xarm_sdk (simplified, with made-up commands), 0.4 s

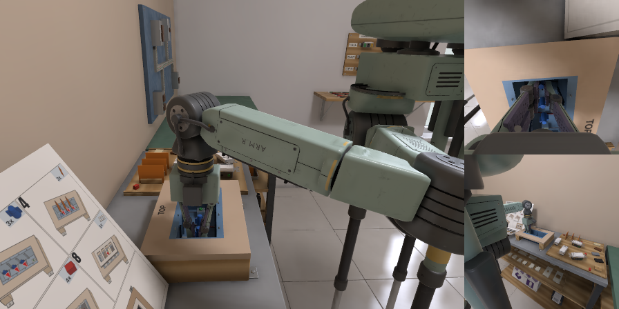R 647 82 43, 0 0 -100, 97 -26 0, 9. Base. Camera 700 553 405, -23 -90 -37, -97 23 2
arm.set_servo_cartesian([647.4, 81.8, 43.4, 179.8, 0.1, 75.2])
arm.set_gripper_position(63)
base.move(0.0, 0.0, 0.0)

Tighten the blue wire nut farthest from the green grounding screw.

arm.set_servo_cartesian([647.5, 81.8, 43.3, 179.8, 0.0, 75.1])
arm.set_gripper_position(121)
base.move(0.0, 0.1, 0.0)
